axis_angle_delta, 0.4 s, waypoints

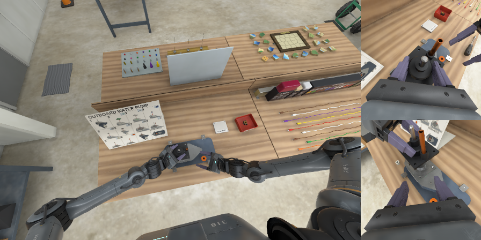R 252 -141 170, 39 65 -65, 86 -51 0, 67. L 322 -26 178, 36 -67 -64, -88 -47 0, 59. Base. Head -12 69. Camera 215 -11 966, 35 -7 -93, -20 -98 0

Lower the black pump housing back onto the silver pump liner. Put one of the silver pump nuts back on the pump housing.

right position: 0.0 0.0 0.0
left position: 0.0 0.0 -6.3; rotation: 0.27 -0.58 0.77 0.1; gripper: 4.9
base: 0.0 0.0 0.0
